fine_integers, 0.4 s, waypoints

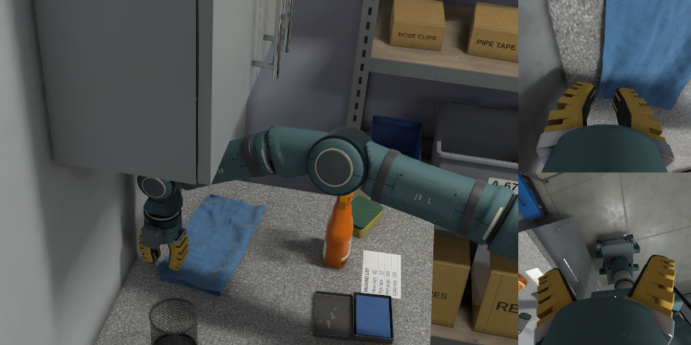R 459 75 248, 0 0 -100, 0 -100 0, 87. L 121 856 36, 0 0 -100, -4 -100 0, 27. Camera -905 384 1058, 78 22 -59, 31 -95 5
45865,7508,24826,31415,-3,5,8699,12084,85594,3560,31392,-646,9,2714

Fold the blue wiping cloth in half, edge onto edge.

45870,7491,24829,31415,-2,5,8699,11654,85749,1520,31406,-642,16,2500
